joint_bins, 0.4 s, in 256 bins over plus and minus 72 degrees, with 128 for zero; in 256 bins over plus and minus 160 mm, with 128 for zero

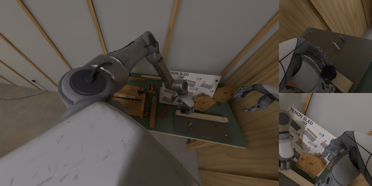R joints 53 47 -40 121 64 -75 31, 613 -83 1200, -3 11 -99, 71 70 5, 55, tips 13 15 134, 25 87 135, 6 87 136, -12 87 131. L joints 76 44 -120 87 -21 9 95, 574 83 908, 0 1 -100, -22 97 1, 44, tips 14 -21 134, 26 -81 136, 7 -81 135, -11 -43 71. Torso joints 890. Base. Head 50 54. Camera 105 57 1580, 38 45 -81, 76 -65 0

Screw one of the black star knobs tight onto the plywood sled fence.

128 128 128 128 128 128 128 137 128 128 128 128 128 128 128 128 128 128 128 128 135 122 115 158 166 49 167 108 128 128 128 128 128 128 128 128 128 128 128 128 128 128 128 128 128 128
